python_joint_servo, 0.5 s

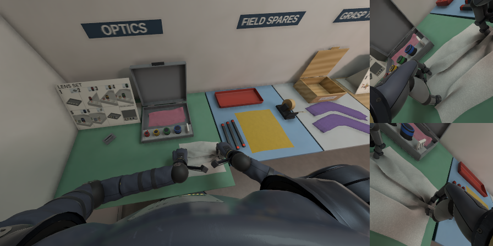R joints -23 46 -28 124 -5 -54 54, 322 -238 815, 0 0 -100, 100 2 0, 0, tips 16 33 124, 17 54 125, 6 43 73, -10 41 65, -22 39 58. L joints 22 17 -86 108 -13 -84 79, 321 -36 815, 1 0 -100, -99 15 -1, 43, tips 15 -5 124, 15 -83 125, 6 -44 75, -10 -40 66, -21 -39 60. Torso joints 810. Base. Head -9 57. Camera 118 -11 1508, 54 -9 -84, -16 -99 0
right.servo_j([-0.404, 0.800, -0.483, 2.162, -0.091, -0.939, 0.938])
right.gripper.move(0.000)
right.move_thumb(0.016, 0.033, 0.124)
right.move_index(0.017, 0.054, 0.125)
right.move_middle(0.006, 0.043, 0.073)
right.move_ring(-0.010, 0.041, 0.065)
right.move_little(-0.022, 0.039, 0.058)
left.servo_j([0.391, 0.303, -1.497, 1.890, -0.227, -1.475, 1.381])
left.gripper.move(0.043)
left.move_thumb(0.015, -0.005, 0.124)
left.move_index(0.015, -0.083, 0.125)
left.move_middle(0.006, -0.044, 0.075)
left.move_ring(-0.010, -0.040, 0.066)
left.move_little(-0.021, -0.039, 0.060)
torso.move(0.810)
base.move(0.000, 0.000, 0.000)
head.move(-0.157, 0.993)

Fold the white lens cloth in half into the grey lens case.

right.servo_j([-0.403, 0.800, -0.484, 2.160, -0.090, -0.938, 0.938])
right.gripper.move(0.001)
right.move_index(0.017, 0.053, 0.125)
right.move_middle(0.007, 0.044, 0.072)
right.move_little(-0.021, 0.039, 0.058)
left.servo_j([0.389, 0.305, -1.501, 1.882, -0.236, -1.468, 1.385])
left.gripper.move(0.000)
left.move_thumb(0.019, -0.054, 0.112)
left.move_index(0.020, -0.039, 0.112)
left.move_middle(0.006, -0.044, 0.070)
left.move_ring(-0.010, -0.040, 0.062)
left.move_little(-0.021, -0.039, 0.057)
